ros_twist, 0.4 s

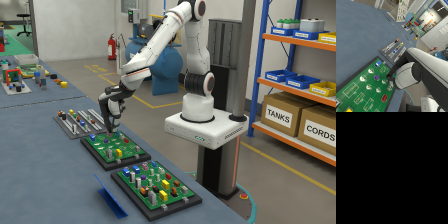R 533 -87 73, -2 -2 -100, -10 -100 3, 0, tips 21 51 177, 23 78 179, 9 64 89, -15 61 80, -31 60 72. Base. Camera 1355 882 605, -72 -60 -35, -64 76 3

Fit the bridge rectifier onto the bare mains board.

twist: {linear: {x: 0.083, y: 0.115, z: 0.001}, angular: {x: 0.01, y: -0.01, z: 1.66}}
gripper: {position: 0.000}
thumb: {thumb_x: 0.000, thumb_y: 0.000, thumb_z: 0.000}
index: {index_x: 0.000, index_y: 0.000, index_z: 0.000}
middle: {middle_x: 0.000, middle_y: 0.000, middle_z: 0.000}
ring: {ring_x: 0.000, ring_y: 0.000, ring_z: 0.000}
little: {little_x: 0.000, little_y: 0.000, little_z: 0.000}
cmd_vel: {linear: {x: 0.000, y: 0.000}, angular: {z: 0.000}}
